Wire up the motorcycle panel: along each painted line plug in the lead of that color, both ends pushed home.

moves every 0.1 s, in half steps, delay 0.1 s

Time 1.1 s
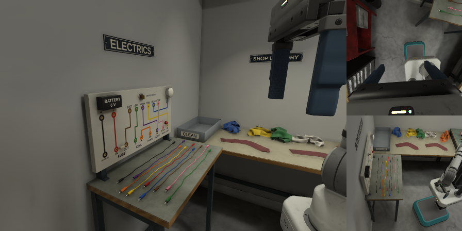C513 R541508306501600500521500598110e623455349

hold
R493498497497496504500
R483498493494490511500
R470496488491486517500
R460492484490482522500
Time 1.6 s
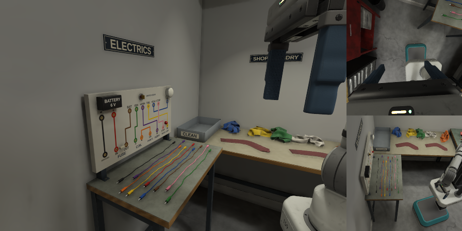C513 R539507305496600497516504599110e624455349

R454488483489478526500
R454486483488478528500
R456482483490478531500
R456480485492478531500
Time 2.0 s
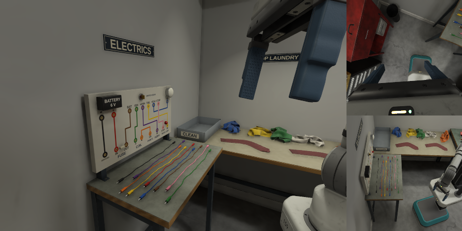C513 R528504301476596486497514599110e626455350

R456476485492480531500
R456472487494480531500
R457468490495480534500
R459466490495482534500
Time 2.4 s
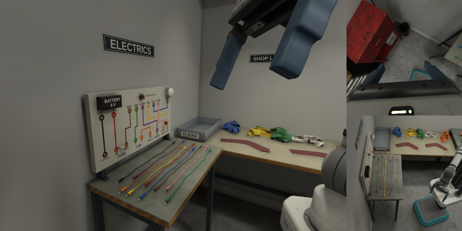C513 R520500299460589478481515597110e628456350

R461464492498484532500
R462462495500484533500
R462458495501484535500
R466456497501486537500
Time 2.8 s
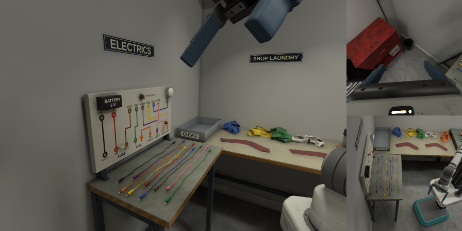C513 R510491297441575470464508593110e631456351

R472460499502488531500
R478470500502492523500
R486480499501496515500
hold
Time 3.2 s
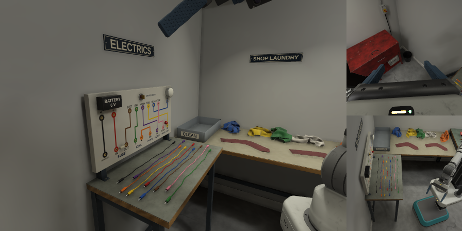C513 R505484297430564467457500590110e632457351

hold
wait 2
B500500497
B500500490
B500500479
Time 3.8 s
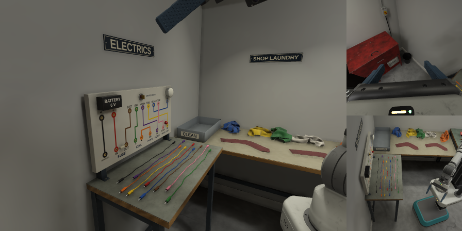C513 R506484297430563467457500590110e632457351

R500500502 B500500466
B500500452
R500500502 B500500440
B500500428
